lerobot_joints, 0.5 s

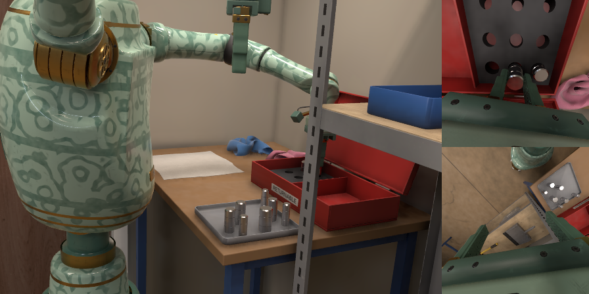R joints -5 134 38 122 -73 100 -162, 327 -250 389, 0 0 -100, 0 100 0, 110. L joints 95 35 -110 66 -107 85 -161, 577 293 80, 0 1 -100, -25 97 1, 29. Torso joints 371. Base. Camera 311 -1039 449, -1 97 -25, 100 2 5
{"right_j1.pos": -5.4, "right_j2.pos": 134.2, "right_j3.pos": 37.7, "right_j4.pos": 122.1, "right_j5.pos": -73.2, "right_j6.pos": 99.6, "right_j7.pos": -162.2, "right_grip.pos": 100, "left_j1.pos": 94.9, "left_j2.pos": 35.3, "left_j3.pos": -110.2, "left_j4.pos": 65.9, "left_j5.pos": -106.7, "left_j6.pos": 84.9, "left_j7.pos": -160.7, "left_grip.pos": 27, "t1.pos": 370.5, "forward.pos": 0.0, "left.pos": 0.0, "turn_left.pos": 0.0}

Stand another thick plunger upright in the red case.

{"right_j1.pos": -5.4, "right_j2.pos": 134.2, "right_j3.pos": 37.7, "right_j4.pos": 122.1, "right_j5.pos": -73.2, "right_j6.pos": 99.6, "right_j7.pos": -162.2, "right_grip.pos": 100, "left_j1.pos": 93.6, "left_j2.pos": 34.9, "left_j3.pos": -110.0, "left_j4.pos": 65.0, "left_j5.pos": -106.7, "left_j6.pos": 83.8, "left_j7.pos": -160.6, "left_grip.pos": 0, "t1.pos": 370.6, "forward.pos": 0.0, "left.pos": -0.1, "turn_left.pos": 0.0}
